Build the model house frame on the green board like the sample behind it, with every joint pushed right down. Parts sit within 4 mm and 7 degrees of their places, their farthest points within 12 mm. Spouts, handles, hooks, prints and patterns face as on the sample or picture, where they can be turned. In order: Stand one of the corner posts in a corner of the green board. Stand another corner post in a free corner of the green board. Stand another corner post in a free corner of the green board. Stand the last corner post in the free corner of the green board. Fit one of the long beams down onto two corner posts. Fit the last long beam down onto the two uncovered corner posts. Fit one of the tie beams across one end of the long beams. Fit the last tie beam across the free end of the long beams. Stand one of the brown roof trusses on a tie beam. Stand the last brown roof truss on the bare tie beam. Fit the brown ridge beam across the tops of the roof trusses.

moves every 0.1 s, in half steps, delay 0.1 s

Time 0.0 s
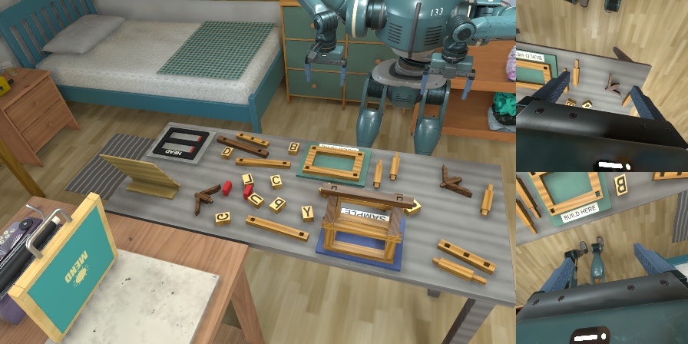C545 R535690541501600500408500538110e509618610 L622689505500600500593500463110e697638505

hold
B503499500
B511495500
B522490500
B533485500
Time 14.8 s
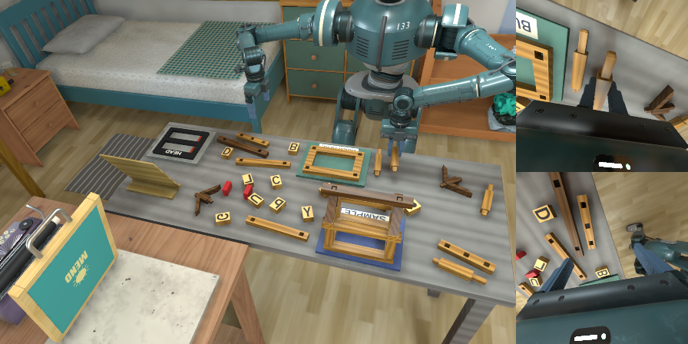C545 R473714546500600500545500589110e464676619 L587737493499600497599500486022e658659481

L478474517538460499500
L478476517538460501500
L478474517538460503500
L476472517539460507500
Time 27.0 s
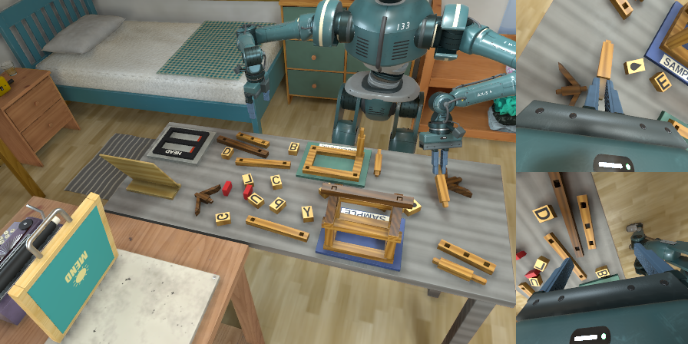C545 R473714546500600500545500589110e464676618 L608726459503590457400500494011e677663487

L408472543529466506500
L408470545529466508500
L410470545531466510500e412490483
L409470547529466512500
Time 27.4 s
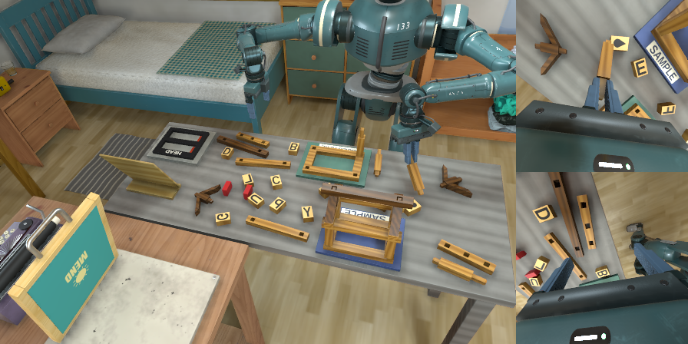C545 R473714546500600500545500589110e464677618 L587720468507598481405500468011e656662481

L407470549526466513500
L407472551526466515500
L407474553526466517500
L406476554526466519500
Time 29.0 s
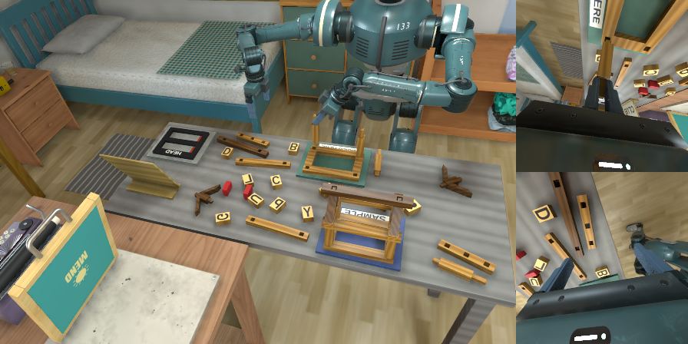C545 R473714546500600500545500589110e464677618 L521713516447583519467501406011e622675484

hold
L500502500
hold
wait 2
L501506496502500502500
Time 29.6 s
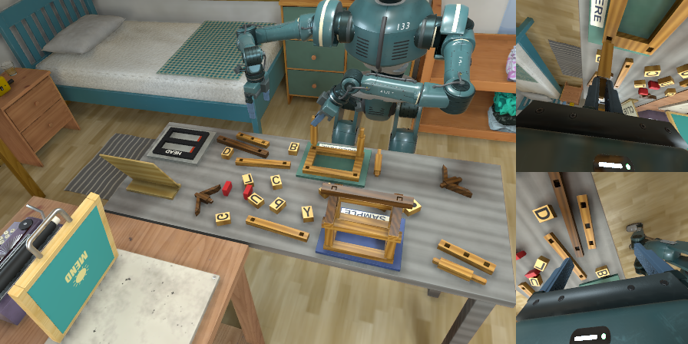C545 R473714546500600500545500589110e464677618 L521714516447583518467500406011e621675484

L501510496503500504500
L501512496
L500510498
L500510500
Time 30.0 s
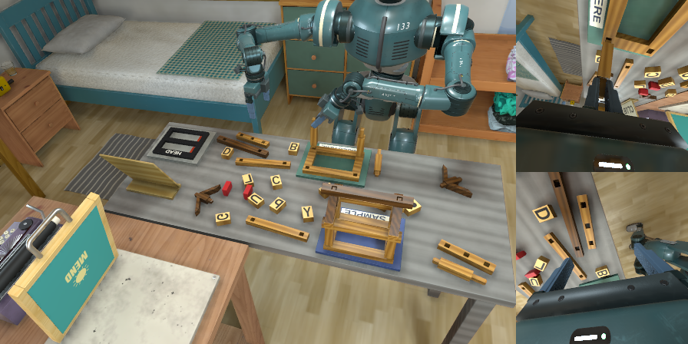C545 R473714546500600500545500589110e464677618 L521716515445581520467501406011e623677484

L500512500
hold
L500504500
hold
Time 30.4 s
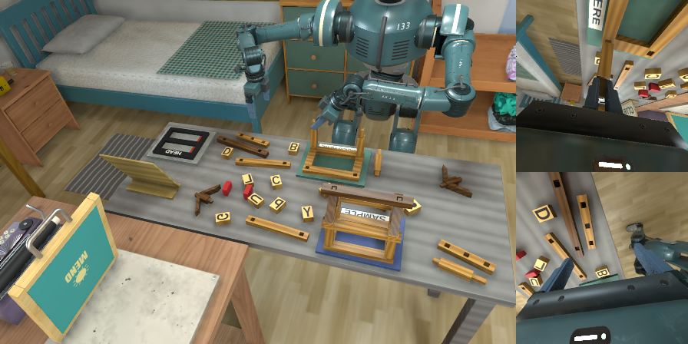C545 R473714546500600500545500589110e464676618 L521718516445581520467501406011e623678484

hold
L502516500498500498500
L502526500499500496500
L502536500499498494500
L504544499499498492500
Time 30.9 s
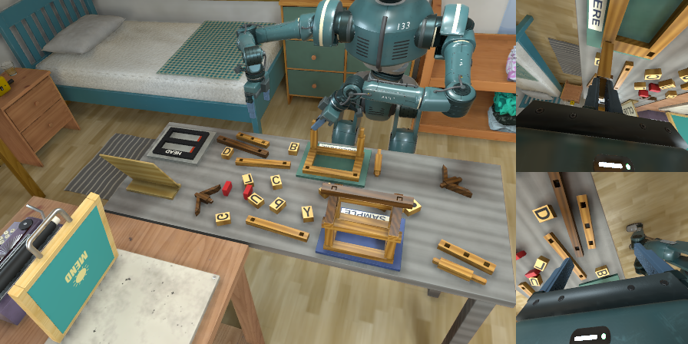C545 R474714546500600500545500589110e464676618 L521719516445581519468500405011e623679484

L504550499499500490500
L504552499
L506548499497500490500
hold
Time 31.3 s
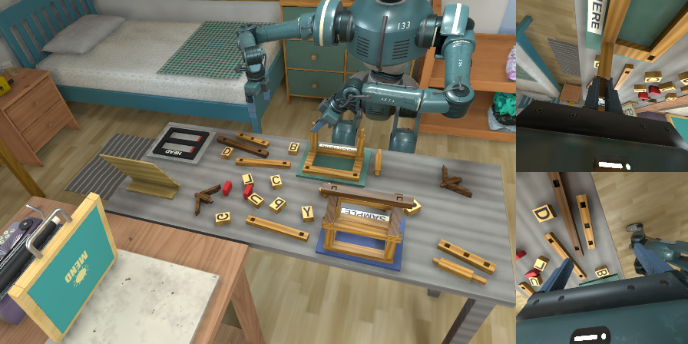C545 R474714546500600500545500589110e464676618 L521721516445582519468500405011e623680485

L506548499
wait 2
L502526498501500494500e496500501
L500506498500500498500
L500502498500500500500
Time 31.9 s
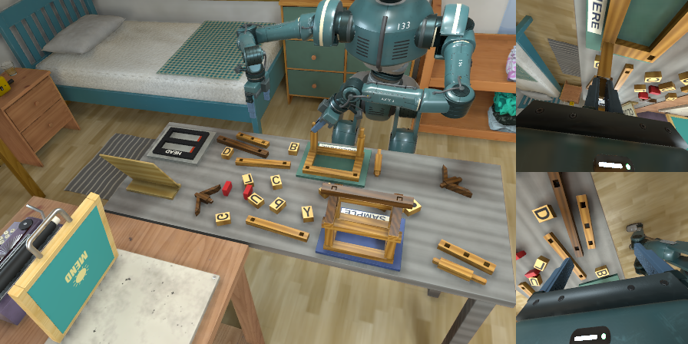C545 R474714546500600500545500589110e464676618 L521721516445582519468501405011e623679484

L500502498500500500515
hold
hold
hold
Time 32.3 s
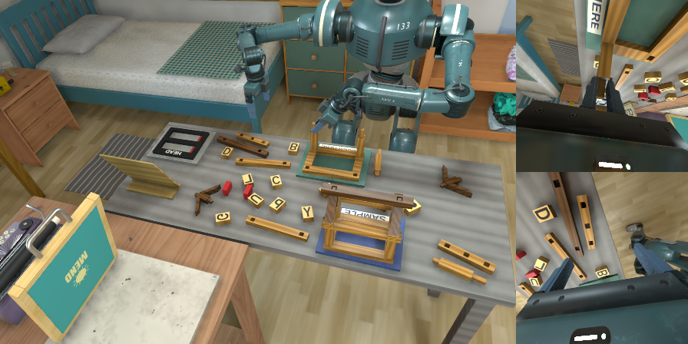C545 R473714546500600500545500589110e464676618 L521721515445582519468501405025e623679484

hold
hold
L506486499
L515468496500502498500
L531452494499510494500
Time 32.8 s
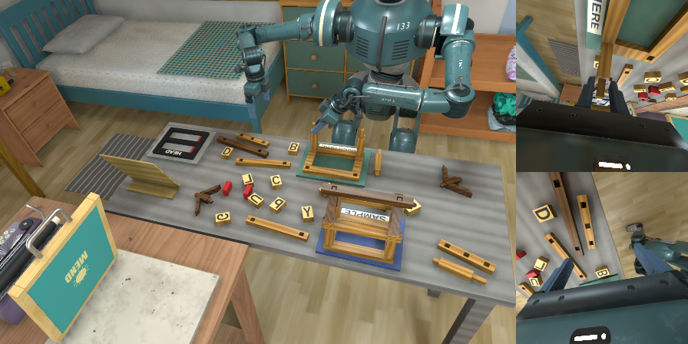C545 R473714546500600500545500589110e464676618 L522719515446582519467501405026e624678484

L545446494495520489500
L559456495492534485500
L571474499487544478500
L577488498483548476500
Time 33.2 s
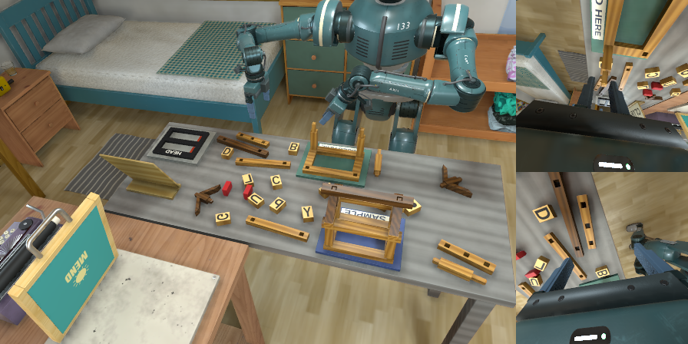C545 R473714546500600500545500589110e464676618 L533709514458587525450500413026e628670482

L581494498481550475500
L585500497481552477500e521470495
L589502495478552479500
L590502493476550483500
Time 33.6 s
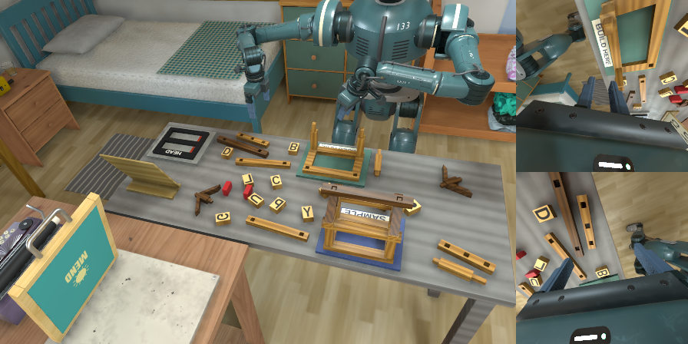C545 R473714546500600500545500589110e464676618 L551708514482596523421500438026e633664481

L588504491474550485500
L584512491474550487500
L578520490473548490500
L568532491473548492500
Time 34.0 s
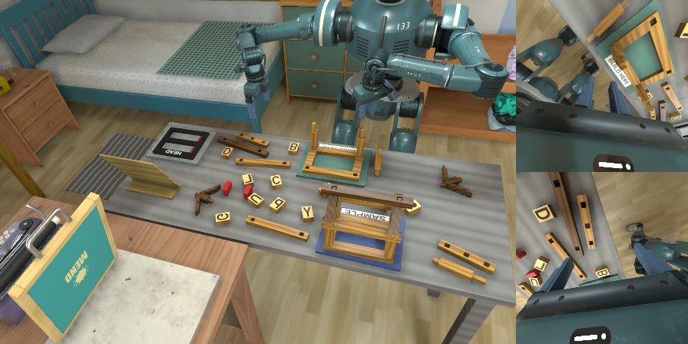C545 R473714546500600500545500589110e464676618 L570709512498600507404500472026e641661480

L556546491471550494500e526498499
L535568492472548498500
L517584492474544501500
L505584495480536501500
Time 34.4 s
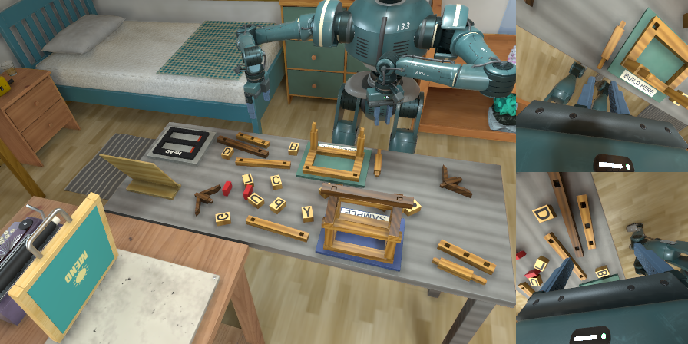C545 R473714546500600500545500589110e464677618 L580721510499599486400500508026e645664480

L501576496486528502500
L498560498492518503500
L498542498494510501500
L499526496
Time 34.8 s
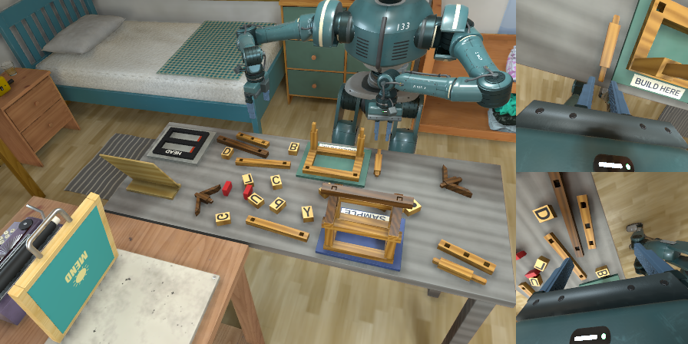C545 R473714546500600500545500589110e464677618 L580737509494597476404501526026e644671480

L498514498
L500506500
L500502500
hold
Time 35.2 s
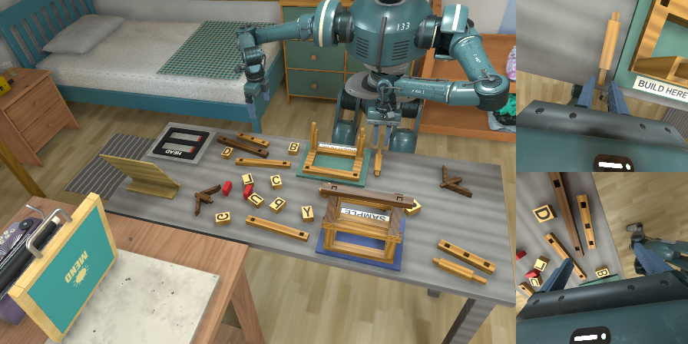C545 R473714546500600500545500589110e464677618 L580739509494597476404501527026e644672480

hold
hold
L499512496500500502500
L497524492
L497534490
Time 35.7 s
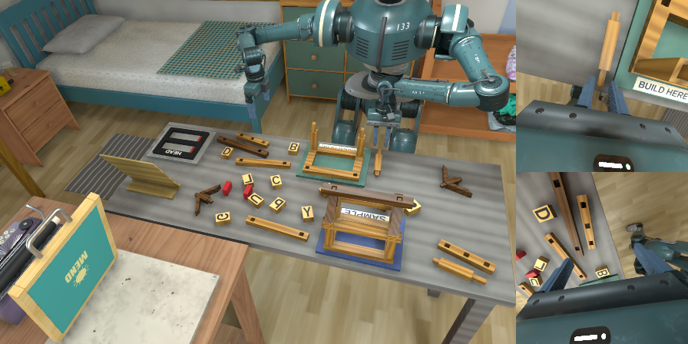C545 R473714546500600500545500589110e464677618 L580742508494597476404500527026e644673480

L495538489
L497534492
L499526494
L499518496
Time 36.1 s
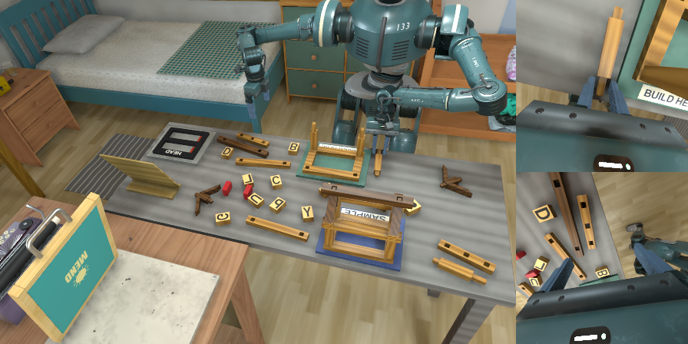C545 R473714546500600500545500589110e464677618 L579749506494597475404501527026e644677481

L498512498
hold
L500502500
hold
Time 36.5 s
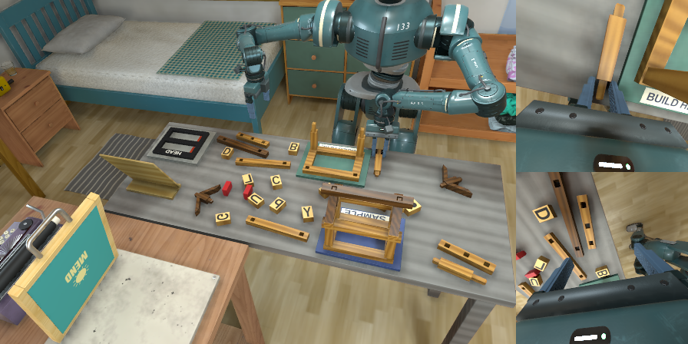C545 R473714546500600500545500589110e464677618 L579751506494597475404500527026e644678481

hold
hold
L500498500
L502498500500500498474
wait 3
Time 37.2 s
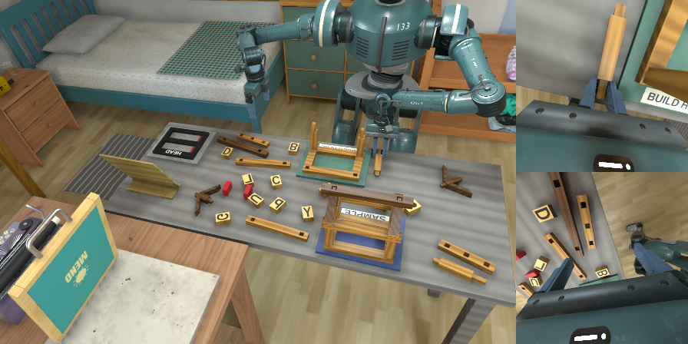C545 R473714546500600500545500589110e464677618 L579751506494597476404501527012e644678481

hold
hold
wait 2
L500484498
L501464496502498500500
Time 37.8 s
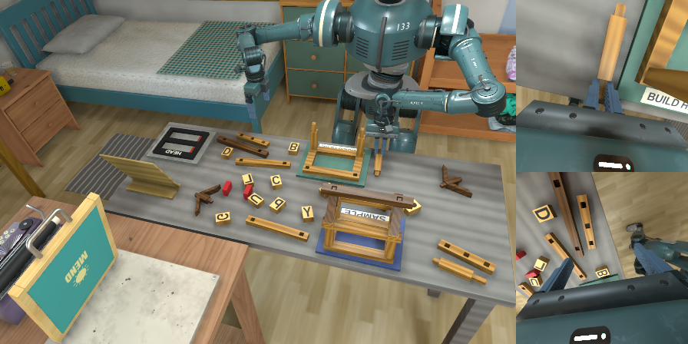C545 R473714546500600500545500589110e464677618 L579748505494597476404501527011e644677481

L503444490508494499500
L506430483512488498500
L510420473521478495500
L511414463529472494500
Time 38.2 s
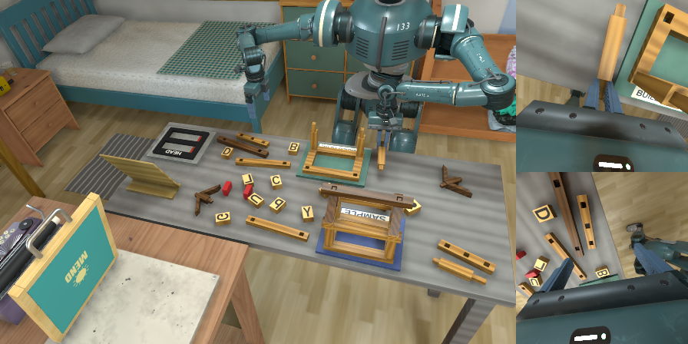C545 R473714546500600500545500589110e464677618 L581735502498599485402501518011e649669480

L505416460535466496500e536462501
Re500494500 L493426461538464499500e522472503
L474440464540462501500
L457452470540460503500
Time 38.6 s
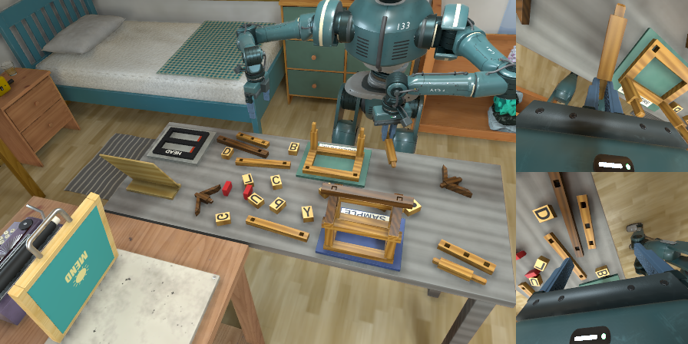C545 R473714546500600500545500589110e464676618 L579718493499599513400500491011e654663480

L443464476539460507500
L432474479539460511500
L422480480538460515500
L416484481536460517500
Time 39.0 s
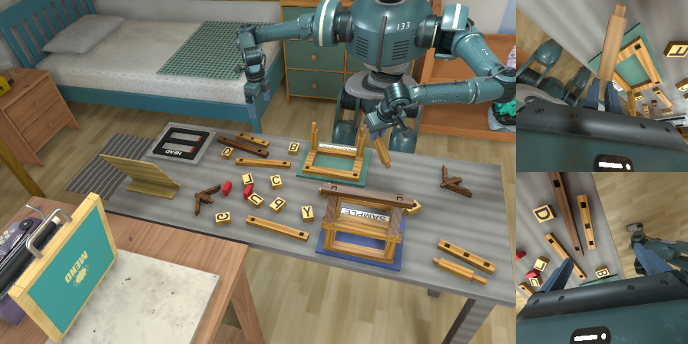C545 R473714546500600500545500589110e464676619 L564712488484590540408501461011e647667480

L413488483534462518500e464524501
L411490485533460522500
L409490486531460524500
L408492490531460528500
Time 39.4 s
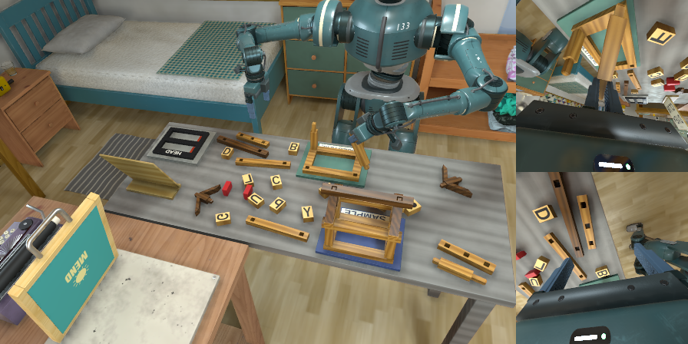C545 R473714546500600500545500589110e464676618 L545709485457574553423501436011e639674481

L409492498528460530500
L411492505526460532500e493546511
L413494515524460533500e498550514
L418500524520460535500e500556516
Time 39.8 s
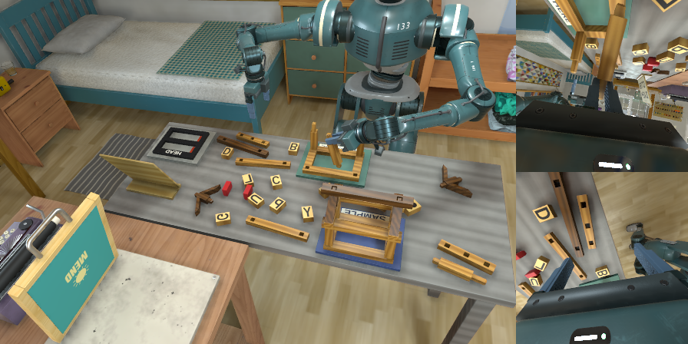C545 R473714546500600500545500589110e464676619 L525708485427549548445501416011e636685483

L428506529516464532500
L442510527513470528500
L459516521507480521500
L474522515504488513500
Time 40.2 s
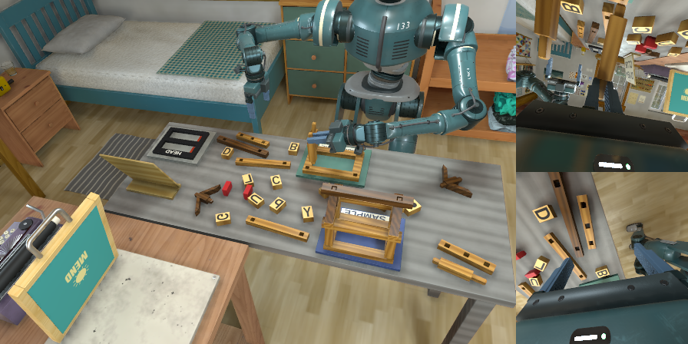C545 R473714546500600500545500589110e464676619 L512710490410529534465501406011e635696487

L487518508501494506500
L496512503
hold
L500502500500500500500
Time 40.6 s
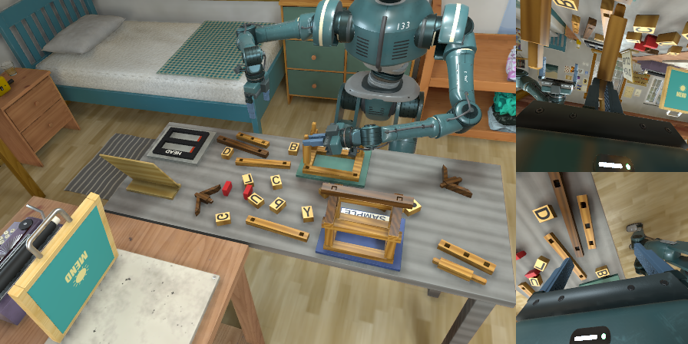C545 R473714546500600500545500589110e464676619 L511713491409526531468500405011e634699489

hold
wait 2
L500506500
L500510500
L500512500
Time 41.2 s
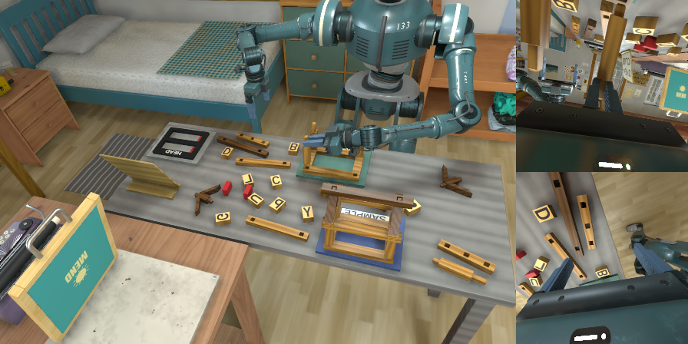C545 R473714546500600500545500589110e464676619 L511714491409526531468500405011e634700490

L500514500
L500514500
L500512500
hold
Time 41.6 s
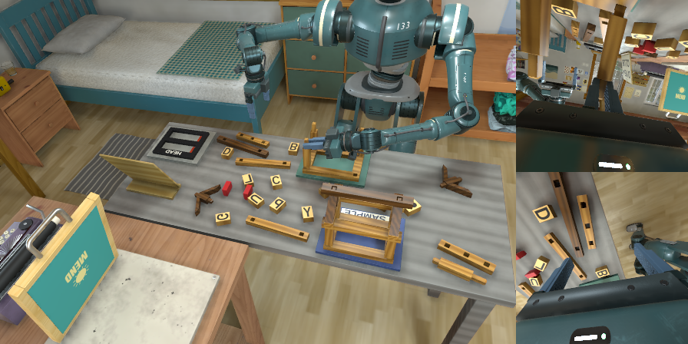C545 R473714546500600500545500589110e464676619 L511717491409526531468500405011e634702491

L500506500
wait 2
L500518500500500498500
L500530502501500496500
L502542502499502494500e498504502
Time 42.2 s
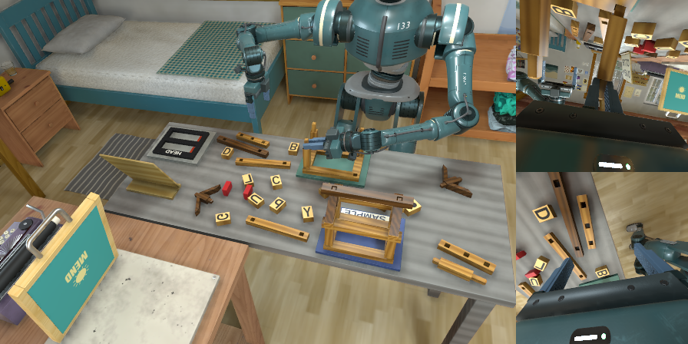C545 R474714546500600500545500589110e464676619 L511717491408525531468500405011e634703491

L502548502499502492500e498502502
L504558502500500488500e498508504
L504564502e497510506
L504558501500502488500e498508504
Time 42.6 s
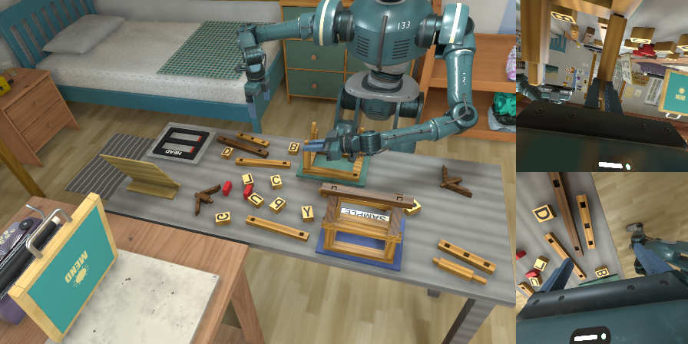C545 R474714546500600500545500589110e464676619 L511720492409526531468500405011e633703491

hold
hold
hold
L502526500501500494500
L500506498500500498500
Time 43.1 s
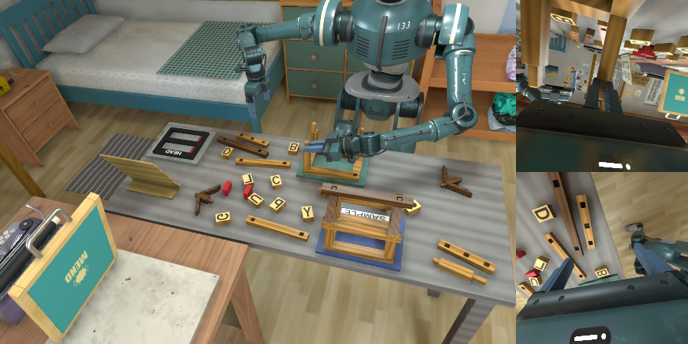C545 R474714546500600500545500589110e464676619 L511720491409526531467500405011e633704492

L500502498
L500500498500500498515
hold
hold
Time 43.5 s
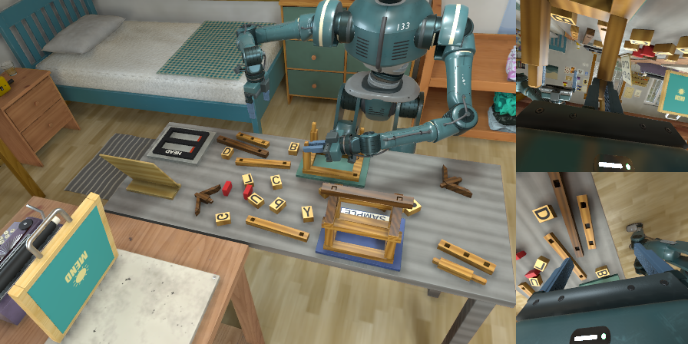C545 R473714546500600500545500589110e464676618 L511720491409526531468501405020e634704491

L500502500500500500500
hold
hold
hold
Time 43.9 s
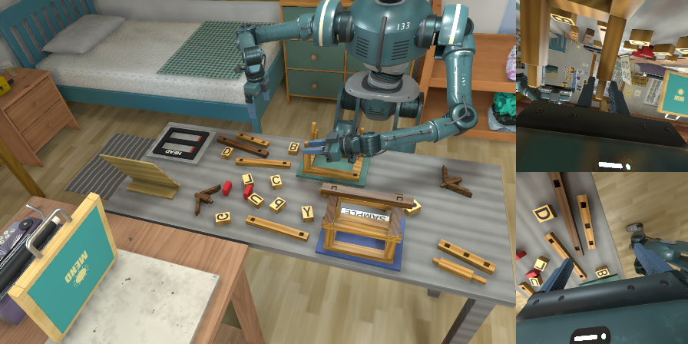C545 R473714546500600500545500589110e464676618 L511720491409526531468501405026e634704491

L508492497
L519482494
L533470492
L543460493
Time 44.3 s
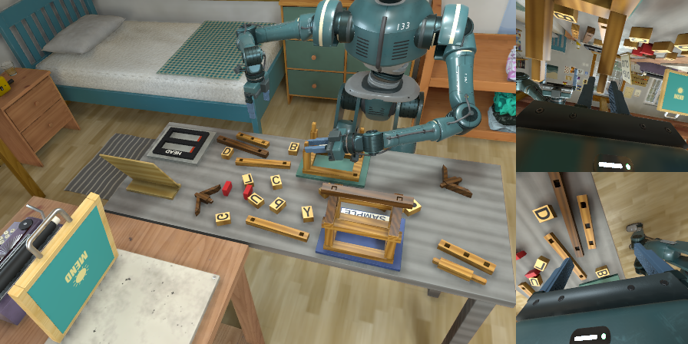C545 R473714546500600500545500589110e464676618 L515717490409526531468501405026e638702490

L550452504e555468481
L554448517e561462482
L558452532e564464486
L559462542e566468492
